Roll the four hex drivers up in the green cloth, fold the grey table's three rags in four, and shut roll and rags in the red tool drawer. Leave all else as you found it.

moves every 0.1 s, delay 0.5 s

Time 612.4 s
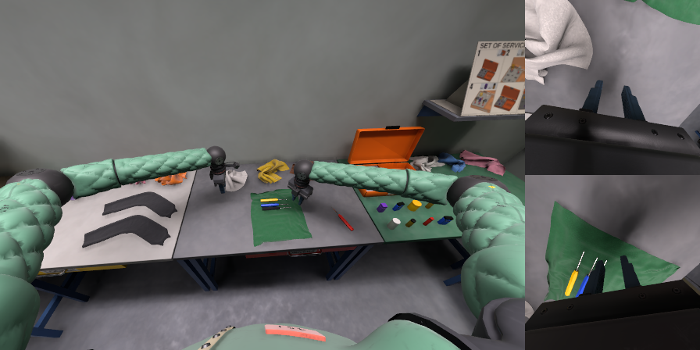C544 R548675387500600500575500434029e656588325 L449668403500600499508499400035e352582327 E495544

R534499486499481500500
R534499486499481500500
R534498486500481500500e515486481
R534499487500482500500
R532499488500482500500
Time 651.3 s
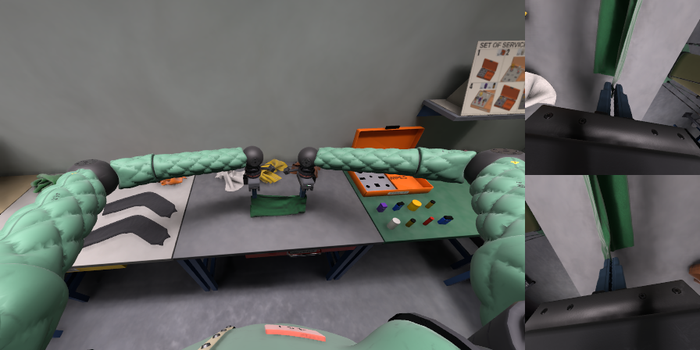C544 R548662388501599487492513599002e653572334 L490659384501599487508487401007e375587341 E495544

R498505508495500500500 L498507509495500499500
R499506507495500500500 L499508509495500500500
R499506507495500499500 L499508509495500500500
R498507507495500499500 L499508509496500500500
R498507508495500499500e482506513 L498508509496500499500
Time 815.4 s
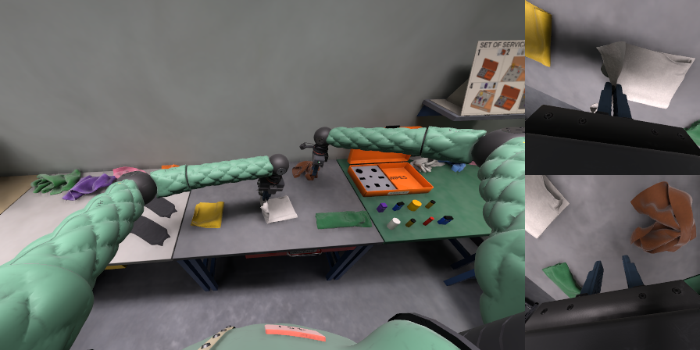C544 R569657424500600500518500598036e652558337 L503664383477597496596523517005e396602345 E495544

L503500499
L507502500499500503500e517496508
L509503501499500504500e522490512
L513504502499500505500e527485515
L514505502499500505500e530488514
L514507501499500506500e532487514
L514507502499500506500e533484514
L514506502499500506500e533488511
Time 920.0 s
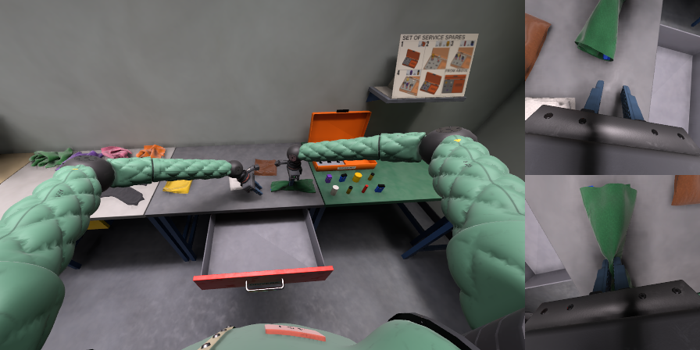C544 R540679421499600499493501600008e631566352 L501684411556583503506500400032e377582343 E495544

hold
hold
hold
hold
hold
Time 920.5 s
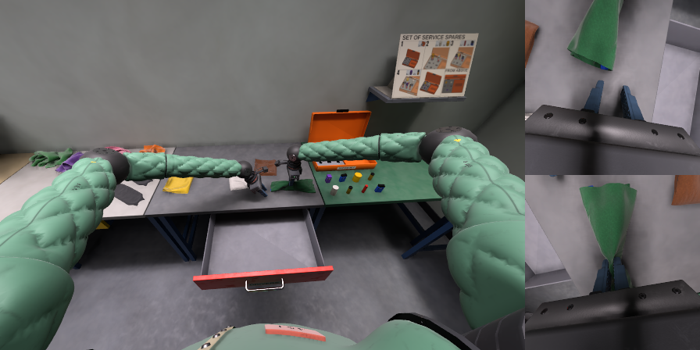C544 R540679421499600499493501600008e631566352 L505687411551586503507500400032e383580347 E495544

L500497498
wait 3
L500499499
L501499499
L503498499e511505504
L505498499
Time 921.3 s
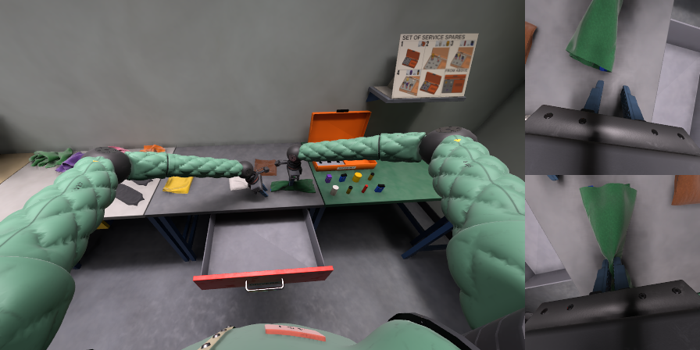C544 R540679421499600499493501600008e631566352 L506687411550586503507500400032e384580347 E495544

L506498500
L507498499
L507498499
L507498499
L507498500
L508498500
L507499499
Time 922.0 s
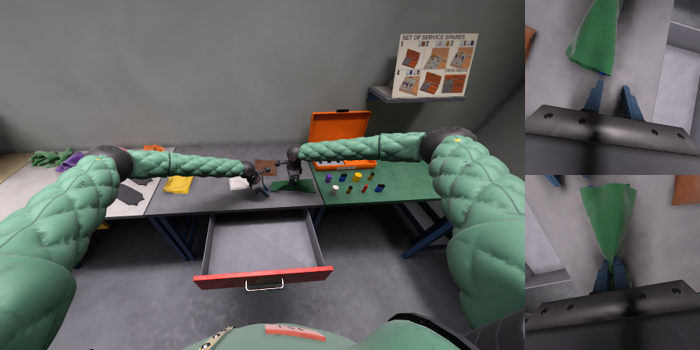C544 R540679421499600499493501600008e631566352 L508687411550587503507500400032e386580348 E495544

L506499499
L506498499
L507497500
L506497499
L505497499
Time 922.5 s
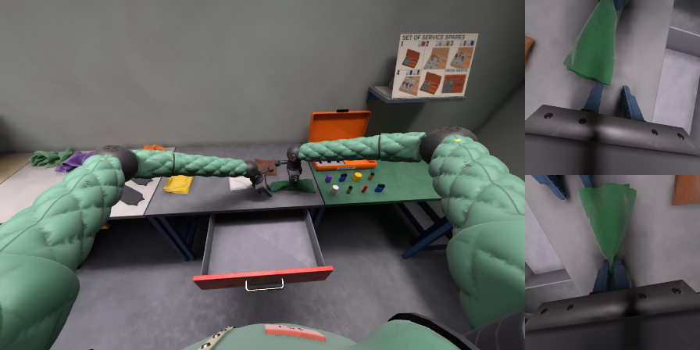C544 R540679421500600499493501600008e631566352 L512687412550587503507500400032e389580349 E495544

hold
L504496499
hold
hold
hold
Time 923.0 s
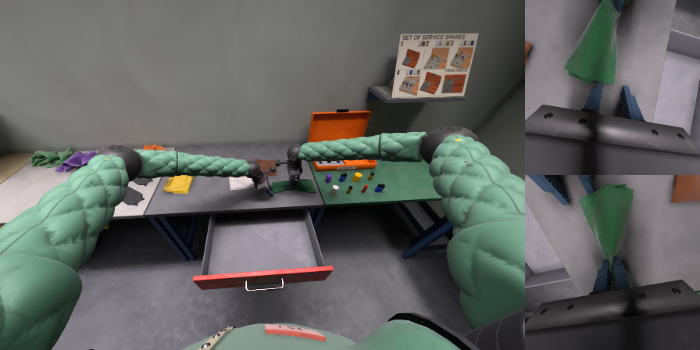C544 R541678421500600499493501600008e631566352 L514687412549587503507500400031e391580350 E495544

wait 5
R495500498
R496502498 L502496499
R496503498 L501496499
R495505498 L501496498
R495505498 L500497498
R496505497 L500497498
R496504497 L500497499e506506501
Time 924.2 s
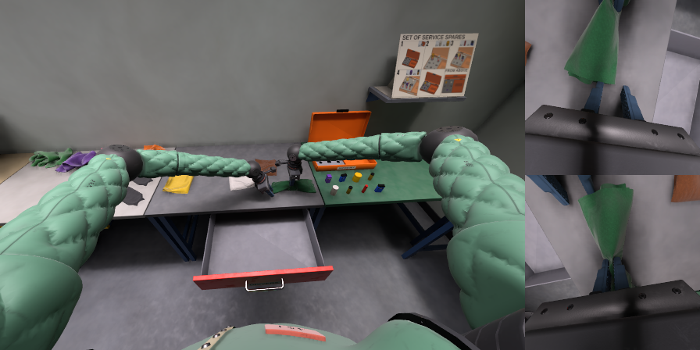C544 R541678421501600499493501600008e631566352 L514687412549587503508499400031e391580350 E495544

R497502498500500500510 L500497499e506505501
R497500498500500500506 Le505506500
R497499498
L501498498
R497499499501500500510
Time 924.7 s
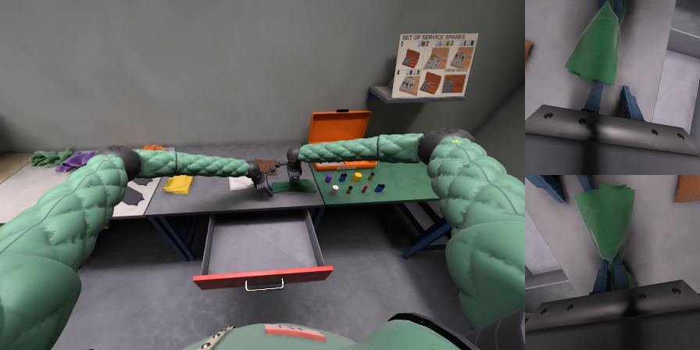C544 R540681421500600499493501600008e630568352 L513687412549587503507500400032e390580350 E495544

hold
hold
hold
R499498499500500501512
hold
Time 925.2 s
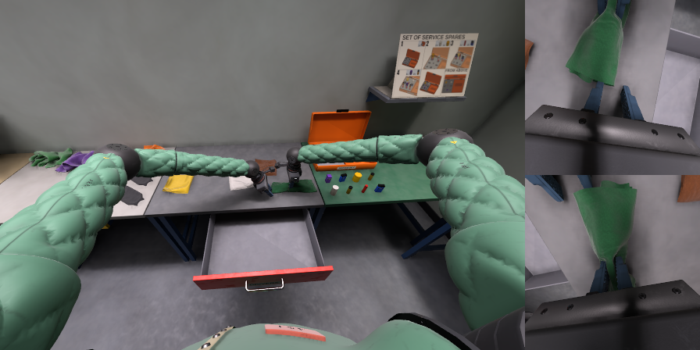C544 R540682421500600499493501600014e630568352 L513687412550587503507500400032e390579350 E495544

R500498498500500500514
hold
R499497499500500500503
R499495499
R499491499500500500509
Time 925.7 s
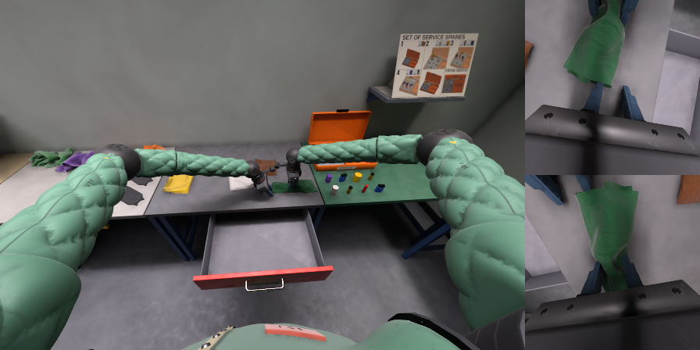C544 R540682421500600500493500600036e630568352 L513687412550587503507500400032e390579350 E495544

R500483499
R502478499500500499511
R504479499
R504485499500500500509
R507490500
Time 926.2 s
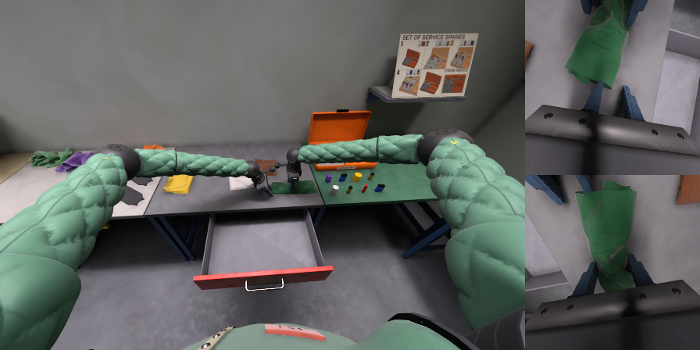C544 R540681421500600500493500600062e631568352 L513687412550586503507500400032e390579350 E495544

R512494501500500500510e500500500
R518496501e503499498
R523496502500500500509
R527497502
R530497503500500500506
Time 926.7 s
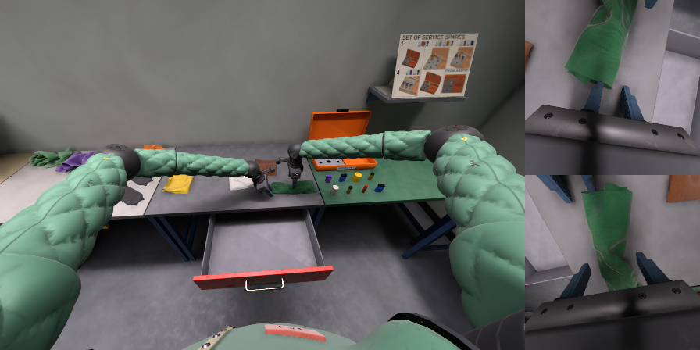C544 R542673421500600500493500600083e634564350 L513687412550586503507500400032e390579350 E495544

R531497503
R528498502500500500503e506502495
R521498501
R513498501
R506498500
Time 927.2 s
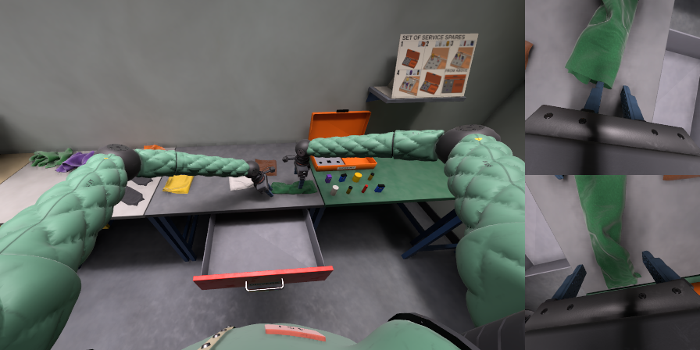C544 R553672422500600500493500600108e641563346 L513687412550586503507500400032e390580350 E495544

hold
R500498499
hold
hold
R500499499
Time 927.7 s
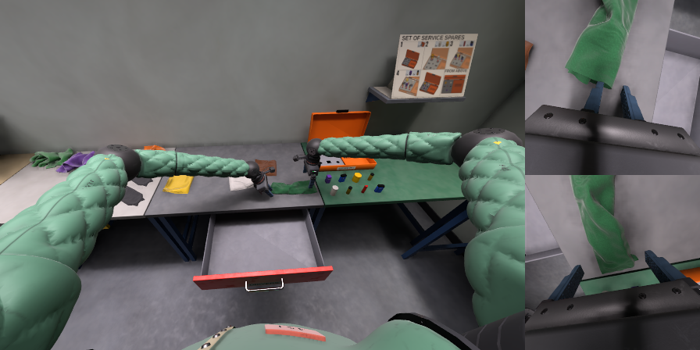C544 R564672424499600500493500600110e645562342 L513687412550587503507500400032e390580350 E495544

R502500499 L500498499
R505503500500499499500 L502498499
R508505500 L503498500
R510507500500499500500 L504498500
R511507500 L504498500
R510507500501498500500 L504498500
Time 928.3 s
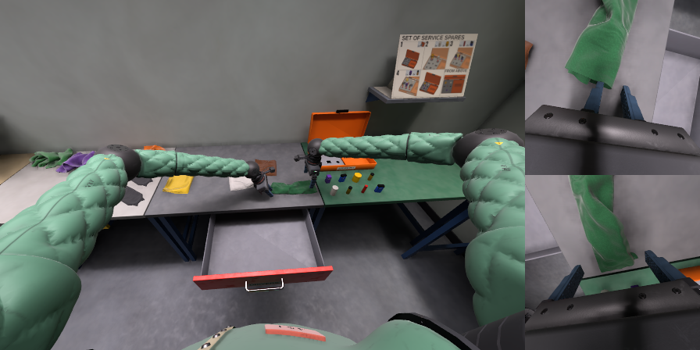C544 R565673424500600500493500600110e646562342 L513687412550586503507500400032e390580350 E495544

R507507500 L503498500
R505507499500499500500 L503498500
R502507499 L503499500
R501507499500499500500 L503499500
R500507499e490505508 L503498499
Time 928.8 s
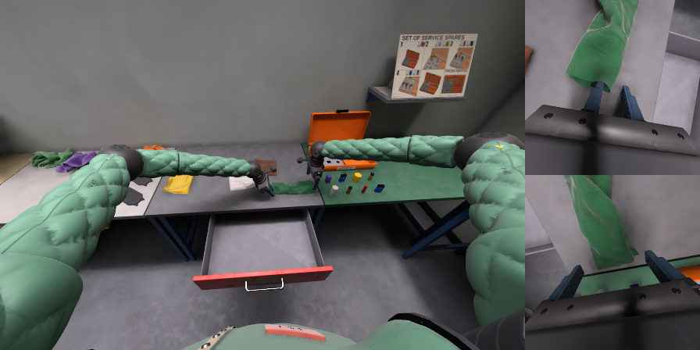C544 R570677425500600500491500600110e647564340 L515687412550587503507500400032e392580351 E495544

R500506499e490505508 L504498499
R500505499 L504498499
R500506498 L503498500
R499507498 L503498500
R499506499 L502498499
